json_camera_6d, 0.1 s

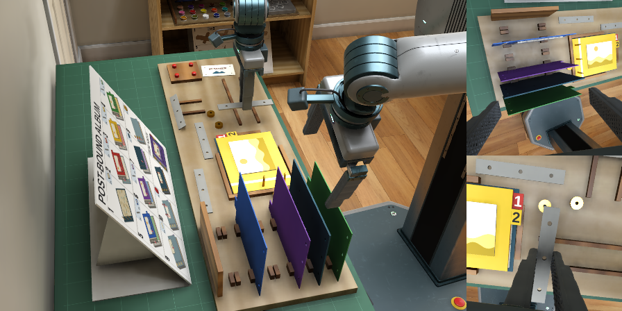R 32 -138 1426, -3 75 66, -20 -65 73, 21. L 149 14 928, -11 47 88, -21 -87 44, 128. Base. Camera 924, 3 -75 -66
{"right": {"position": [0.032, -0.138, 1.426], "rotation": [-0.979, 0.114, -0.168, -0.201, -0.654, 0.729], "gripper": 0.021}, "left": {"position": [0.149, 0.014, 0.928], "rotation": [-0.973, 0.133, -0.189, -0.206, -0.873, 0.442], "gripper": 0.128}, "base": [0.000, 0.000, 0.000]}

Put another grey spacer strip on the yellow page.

{"right": {"position": [0.047, -0.081, 1.364], "rotation": [-0.977, 0.115, -0.177, -0.209, -0.650, 0.731], "gripper": 0.000}, "left": {"position": [0.149, 0.014, 0.928], "rotation": [-0.973, 0.133, -0.189, -0.205, -0.874, 0.441], "gripper": 0.128}, "base": [0.000, 0.000, 0.000]}
